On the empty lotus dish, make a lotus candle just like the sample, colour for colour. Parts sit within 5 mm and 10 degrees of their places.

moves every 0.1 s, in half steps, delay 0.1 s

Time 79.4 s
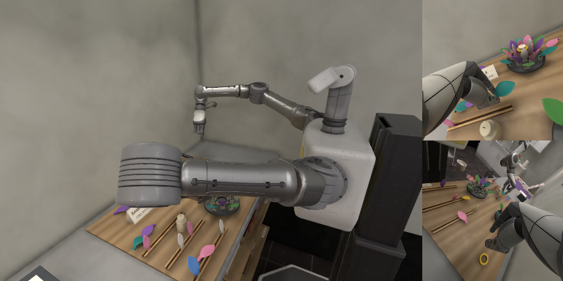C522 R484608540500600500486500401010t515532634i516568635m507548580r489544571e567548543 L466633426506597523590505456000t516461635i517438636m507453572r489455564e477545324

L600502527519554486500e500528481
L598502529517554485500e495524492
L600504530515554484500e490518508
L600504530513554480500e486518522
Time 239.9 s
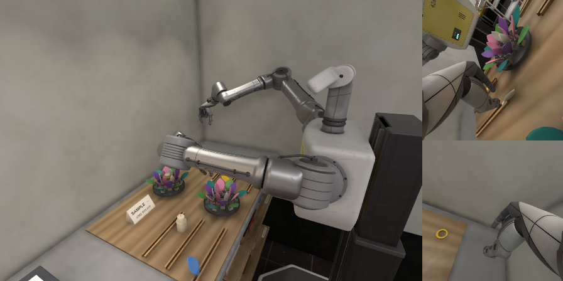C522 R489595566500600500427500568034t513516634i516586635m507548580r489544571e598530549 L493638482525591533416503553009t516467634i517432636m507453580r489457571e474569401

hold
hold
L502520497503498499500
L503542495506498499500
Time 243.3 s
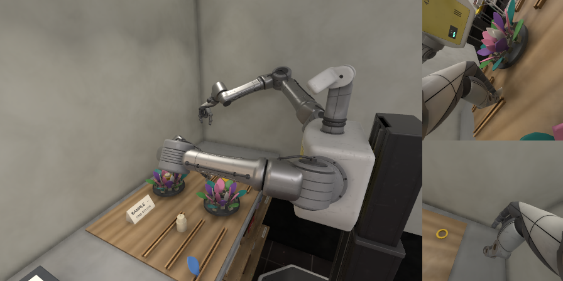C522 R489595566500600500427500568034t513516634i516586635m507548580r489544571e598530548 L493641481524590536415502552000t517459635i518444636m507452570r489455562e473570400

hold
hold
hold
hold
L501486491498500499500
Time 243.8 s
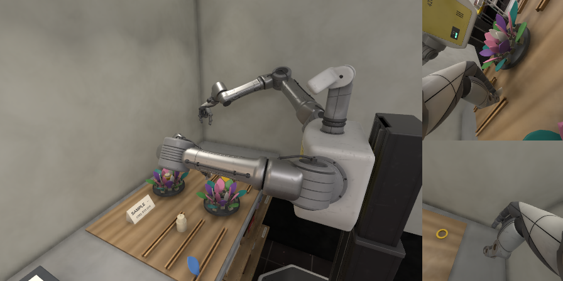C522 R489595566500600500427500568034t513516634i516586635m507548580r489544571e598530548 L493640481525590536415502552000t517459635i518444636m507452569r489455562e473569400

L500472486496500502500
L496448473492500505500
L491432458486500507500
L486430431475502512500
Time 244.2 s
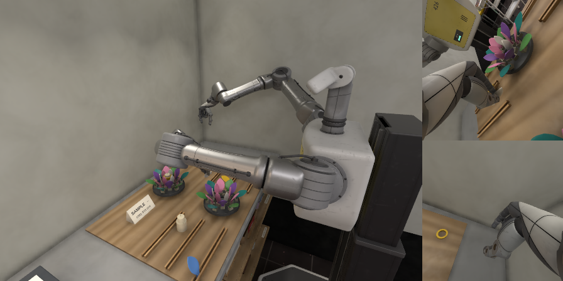C522 R489595566500600500427500568034t513516634i516586635m507548580r489544571e598530548 L492631476522593531415503552000t517459635i518444636m507452569r489455562e472562396

L482442407465504517500
L479458390458502520500
L476474384455502521500
L475486381454502520500e508450481
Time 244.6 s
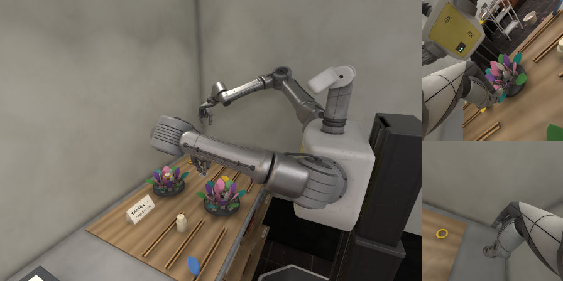C522 R489595566500600500427500568034t513516634i516586635m507548580r489544571e598530548 L487622455509599505415505552000t517459635i518444636m507452569r489455562e473548389

L475492381452504521500e509456487
L476496384454504523500
L474500383454502523500
L475504381454502523500
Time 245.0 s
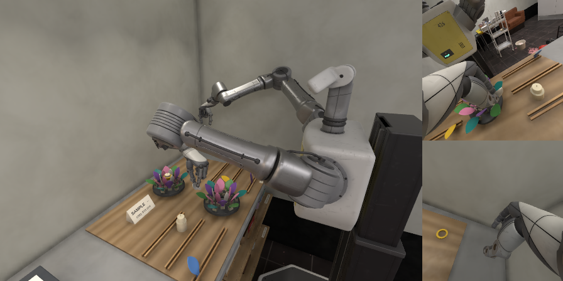C522 R489595566500600500427500568034t513516634i516586635m507548580r489544571e598530548 L481621430494596474415508552000t517459635i518444636m507452569r489455562e474539384

L475506381454502523500
L475510381454502523500e504490498
L475516381454502523500
L476526384454502523500
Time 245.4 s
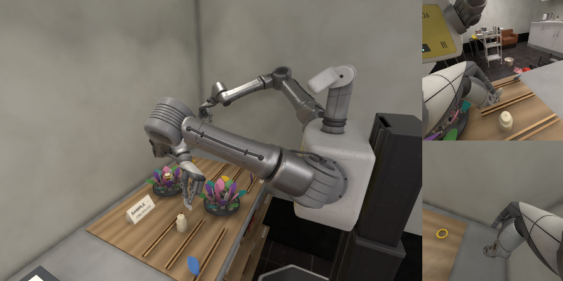C522 R489595566500600500427500568034t513516634i516586635m507548580r489544571e598530548 L475623404479582446414511550000t517459635i518444636m507452569r489455562e474536381

L477540389457502522500
L482558414466502516500
L488568442479502510500
L495560468487502506500t501491497i501508498r499499499
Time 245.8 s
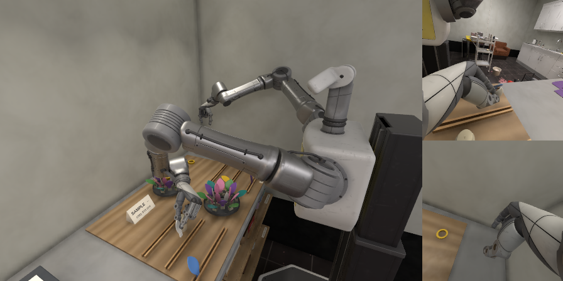C522 R489595566500600500427500568034t513516634i516586635m507548580r489544571e598530548 L471633386470564429413513548000t517459635i518444636m507452569r489455562e472544382

L498540484
L502518494
hold
L501500498
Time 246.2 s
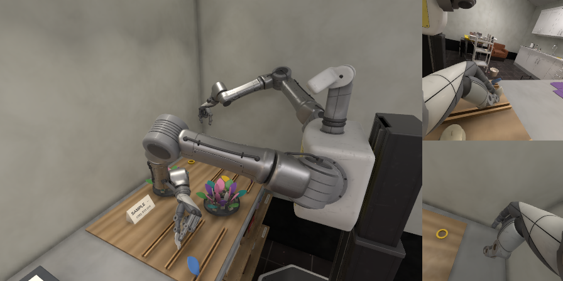C522 R489595566500600500427500568034t513516634i516586635m507548580r489544571e598530548 L471638384469561427413513548000t517459634i518443636m507452569r489454561e471548383

hold
hold
L501504498499502497500
L501510498
L501514498499502497500
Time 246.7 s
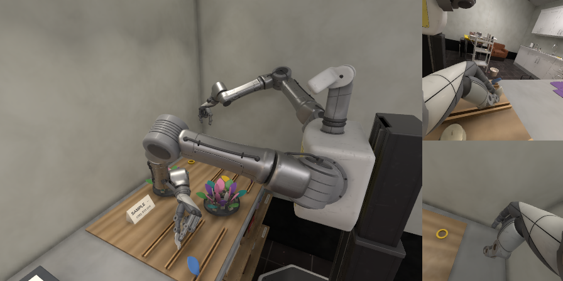C522 R489595566500600500427500568034t513516634i516586635m507548580r489544571e598530548 L471639384469562428414514549000t517459634i518443636m507452569r489454561e471550384

L499514497
L499514497
L501512498
L502510497
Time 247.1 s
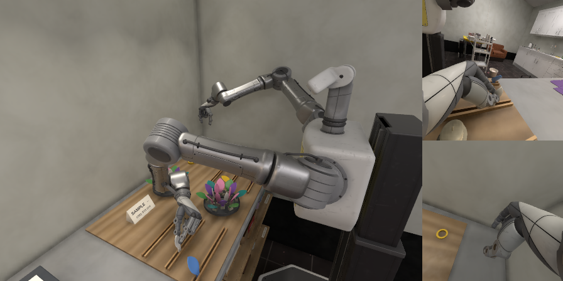C522 R489595566500600500427500568034t513516634i516586635m507548580r489544571e598530548 L470642384469562428414515549000t517459634i518443636m507452569r489454561e470552385

L502508497
L501506498
hold
hold
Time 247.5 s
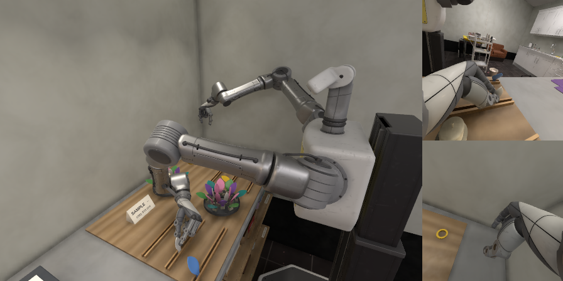C522 R489595566500600500427500568034t513516634i516586635m507548580r489544571e598530548 L470644384469562428414515549000t517459634i518443636m507452569r489454561e470553385

hold
Lt501496499i501504499
L502498497503500499500t500499500i500501500
L502500497501500498500t500501500i500499500
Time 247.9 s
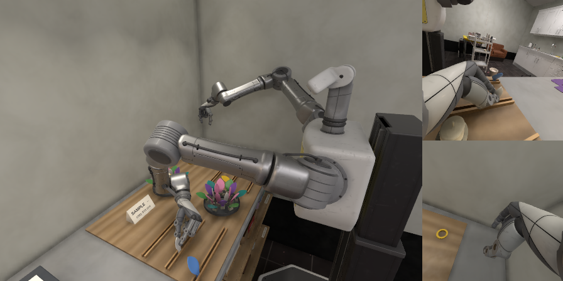C522 R489595566500600500427500568034t513516634i516586635m507548580r489544571e598530548 L471644384469562428414515549000t517459634i518443636m507452569r489454561e470553385

L501500498500500500500
L502498501t500500499i500498500
L503492502t500500499i499497500
L506486506t499504499i498490500m500500501
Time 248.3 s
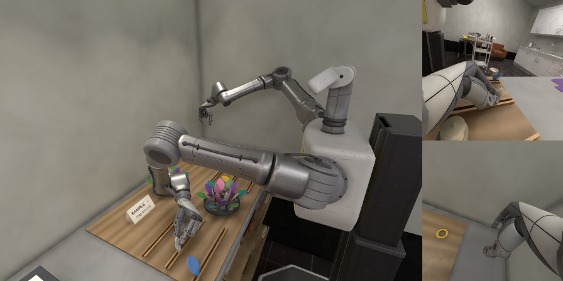C522 R489595566500600500427500568034t513516634i516586635m507548580r489544571e598530548 L471644385469562428414515549000t516462634i518444636m507452569r489454561e470553385

L508480510t499508500i498482500m500501505r500502505
L507476514t499507500m500501508r501502507
L508476517t500503500i500495499r501502507e508488517
Lt500499500i500503500m500500505r500500505
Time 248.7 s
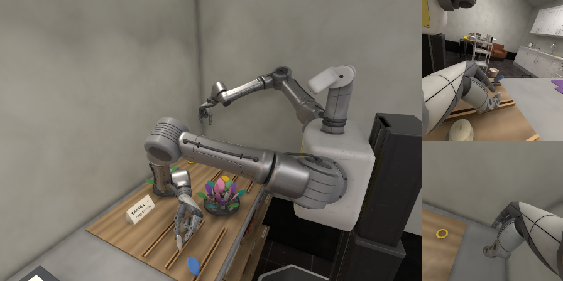C522 R489595566500600500427500568034t513516634i516586635m507548580r489544571e598530548 L472640387469562428414515549012t515469634i516428636m507453576r489456567e471550386

L503494502t500498500r500500503
Lm500500502
Lm500500501
L501498496m500500501
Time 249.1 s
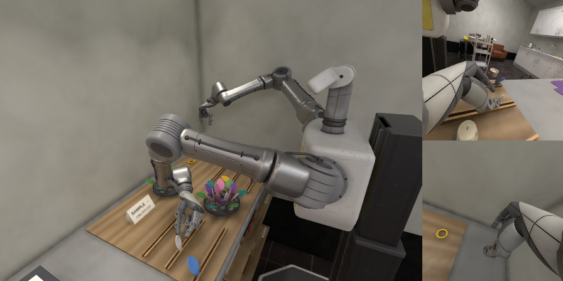C522 R489595566500600500427500568034t513516634i516586635m507548580r489544571e598530548 L472639388469562428414515549009t516467634i517432636m507453579r489456571e472549387

L501486496501500498500
L499474494508498495500
L495466492523494486500
L492466487538492479500
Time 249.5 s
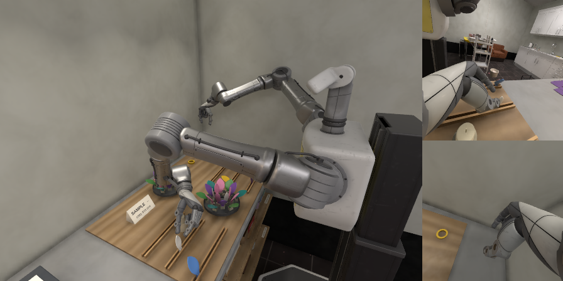C522 R489595566500600500427500568034t513516634i516586635m507548580r489544571e598530548 L472635388472566430414515549008t516467634i516432636m507453580r489456571e471545381

L488470482546490473500
L487474480550488471500
L485480478553488470500
L485484478553488470500
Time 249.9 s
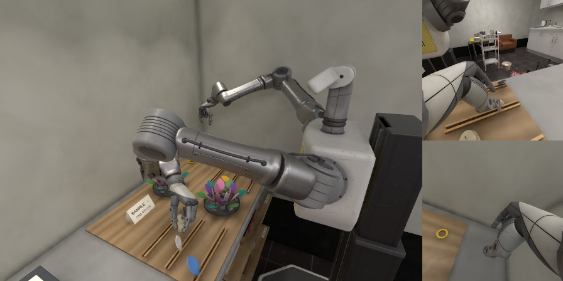C522 R489595566500600500427500568034t513516634i516586635m507548580r489544571e598530548 L470630386491589455413515548008t516467634i516432636m507453580r489456571e471540357

L487484480551488474500e508506400
L490486482544490476500
L494496487531492485500
L498506492518496490500
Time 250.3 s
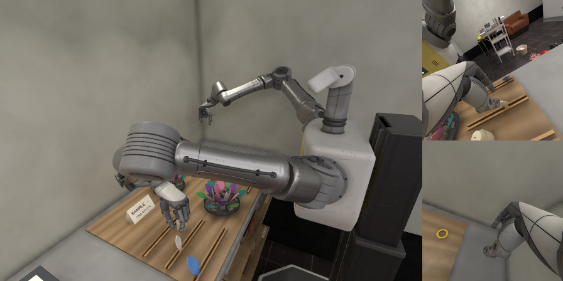C522 R489595566500600500427500568034t513516634i516586635m507548580r489544571e598530548 L469628384510599488413515546008t516467634i516432636m507453580r489456571e473541338

L499506497
hold
hold
hold
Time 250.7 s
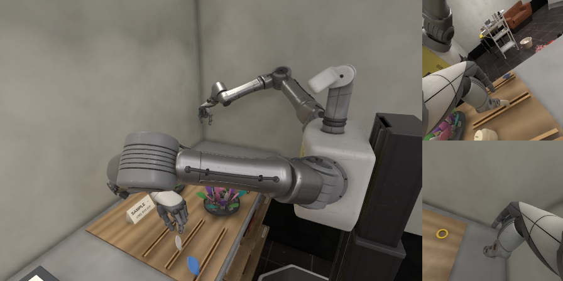C522 R489595566500600500427500568034t513516634i516586635m507548580r489544571e598530548 L468629384513599493413515546008t516467634i516432636m507453580r489456571e473542337

hold
hold
L502498501
hold
hold
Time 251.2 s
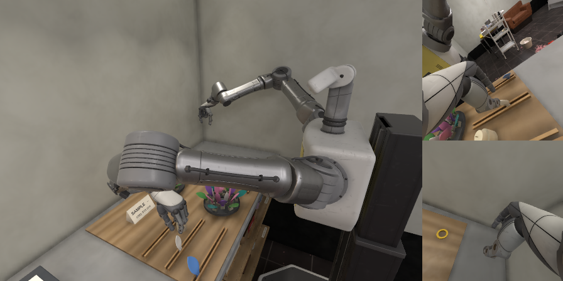C522 R489595566500600500427500568034t513516634i516586635m507548580r489544571e598530548 L468629384513599493413515546008t516467634i516432636m507453580r489456571e473542337

hold
L503520499501498498500
L502542501
L500548500
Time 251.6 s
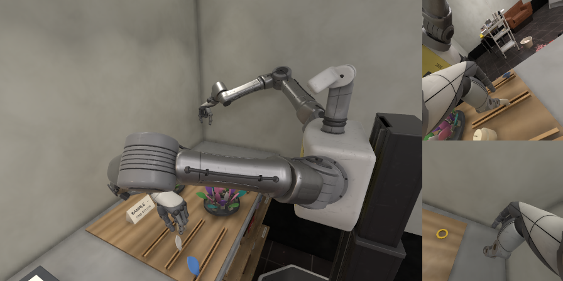C522 R489595566500600500427500568034t513516634i516586635m507548580r489544571e598530548 L468633384514599493412516545008t516467634i516432636m507453580r489456571e472545338

L501540498
L504528498
L503516499
hold
